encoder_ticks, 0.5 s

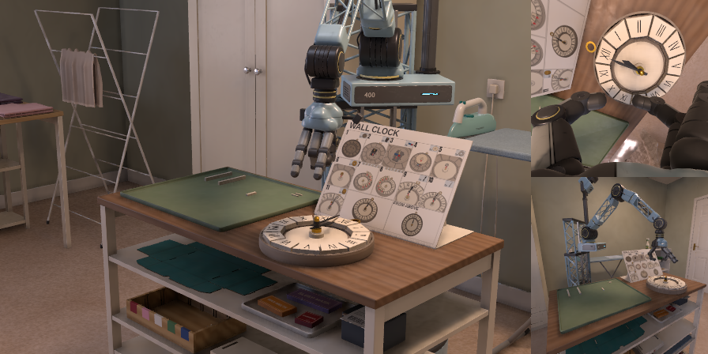R joints 20 45 -4 88 4 46 2, 749 -297 199, 0 -1 -100, 89 -47 0, 40, tips 0 -33 157, 30 124 157, 0 30 160, -30 124 158. Torso joints 621. Base. Camera 2712 -592 708, -96 7 -26, 7 100 0
2277,2565,1997,3050,2093,2576,2067,40,0,-33,157,30,124,157,0,30,160,-30,124,158,621,0,0,2048

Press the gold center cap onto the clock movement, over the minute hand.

2276,2559,1997,3056,2093,2583,2068,40,0,-32,158,30,125,156,0,30,160,-30,125,157,621,0,0,2048
